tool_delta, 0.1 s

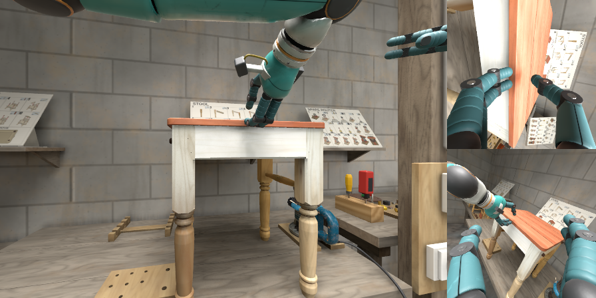R 310 -173 273, -86 -5 52, 49 -40 77, 126, tips 0 -75 146, 12 74 147, -12 74 146. L 68 -88 395, -25 43 87, -8 -90 42, 29, tips 0 24 146, 12 -22 146, -12 -22 146. Base. Head -2 0. Camera 1093, 0 0 100, 100 0 0

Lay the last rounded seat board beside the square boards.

R500500500500500500499t500501501i500500500m500500500 L502498487500500500501t500500500i500499500m500499500 B500500500
